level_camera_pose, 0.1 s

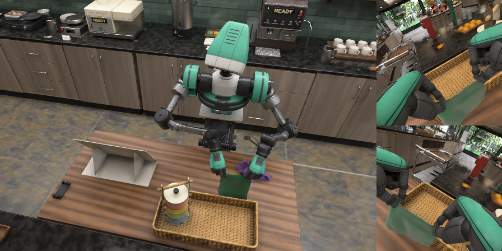R 196 1104 836, 28 95 -11, -2 -11 -99, 0, tips 14 38 125, 16 52 126, 7 45 63, -10 43 56, -22 42 50. L 305 1101 819, -29 96 -4, 29 13 95, 0, tips 13 -37 125, 17 -51 126, 6 -45 63, -10 -43 56, -22 -42 51. Base. Camera 2103, 1 67 74, 100 -1 0
R549776459528595489498489401000t500500500i500500500m500500500r500500500l500500500 L576775455471596496529513595000t500500500i500500500m500500500r500500500l500500500 B500500500

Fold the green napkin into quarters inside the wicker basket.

Rt502514496i502488496 Lt503489496i502513495 B506512489
